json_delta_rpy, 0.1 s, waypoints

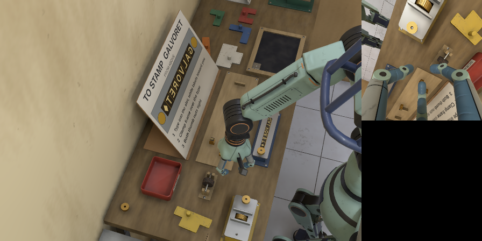R 317 175 128, -1 -1 -100, 98 18 -1, 38, tips 0 -27 147, 23 14 146, -23 14 147. Base. Camera 70 896 1422, 29 -50 -81, -88 -48 -2

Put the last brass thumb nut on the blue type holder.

{"arm": {"position": {"x": 0.1, "y": 0.5, "z": -0.2}, "index": {"index_x": 0.0, "index_y": -0.3, "index_z": -0.5}, "middle": {"middle_x": 0.1, "middle_y": -0.2, "middle_z": 0.1}}, "base": {"forward": 2.7, "left": 45.0, "turn_left": 0.0}}
